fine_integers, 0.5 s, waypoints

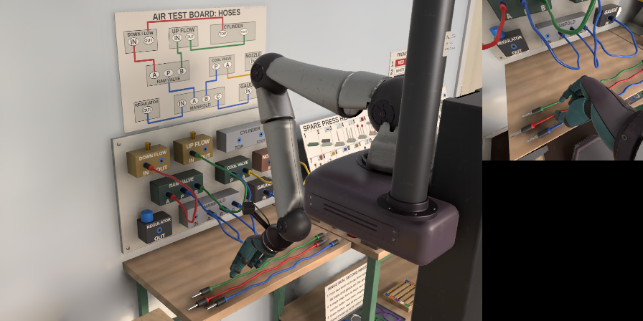R 414 100 910, 30 54 -79, 74 -65 -17, 10, tips 15 29 124, 15 65 126, 7 44 74, -10 40 66, -22 39 60. Base. Camera -405 790 1604, 71 -61 -35, -66 -75 0
41416,10049,90969,-24331,-10136,-7164,1050,1479,2875,12447,1539,6472,12582,665,4377,7420,-972,4043,6615,-2162,3902,5979,0,0,0

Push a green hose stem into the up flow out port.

42886,14644,89735,-21133,-15432,-6729,1038,1521,2823,12434,1532,6457,12581,660,4338,7390,-974,4042,6577,-2135,3905,5933,18,1,4
